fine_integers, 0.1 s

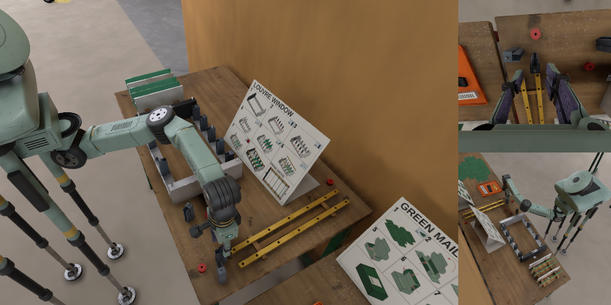R 542 -526 120, 0 0 -100, 6 100 0, 42. Base. Camera 390 -849 871, 32 61 -72, 88 -47 0
54226,-52583,11988,-976,-31376,-36,4203,0,0,0

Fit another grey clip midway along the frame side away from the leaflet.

54283,-52490,11587,-976,-31421,3,4203,19,-13,1
